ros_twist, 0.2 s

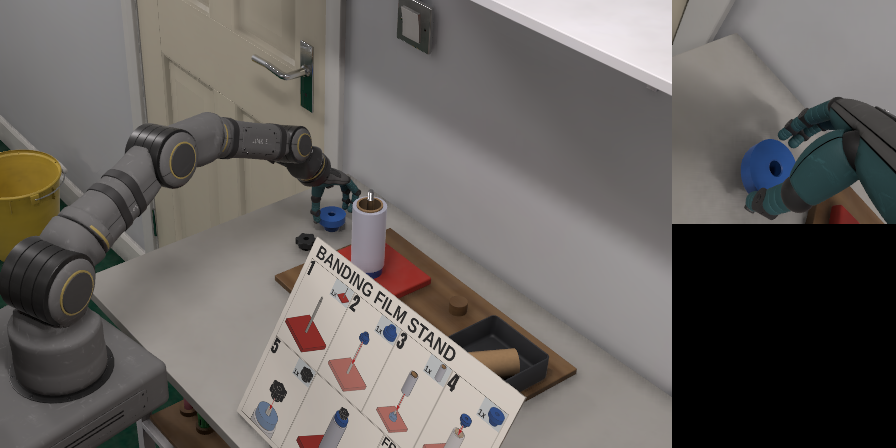R 705 69 885, 0 0 -100, 99 -17 0, 57, tips 13 6 105, 18 75 106, 3 77 105. Camera -574 -1113 2050, 61 56 -57, 68 -73 2

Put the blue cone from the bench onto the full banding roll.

twist: {linear: {x: 0.000, y: -0.001, z: -0.009}, angular: {x: -0.01, y: -0.02, z: 0.00}}
gripper: {position: 0.055}
thumb: {thumb_x: 0.000, thumb_y: 0.000, thumb_z: 0.000}
index: {index_x: 0.000, index_y: 0.000, index_z: 0.000}
middle: {middle_x: 0.000, middle_y: -0.005, middle_z: 0.002}
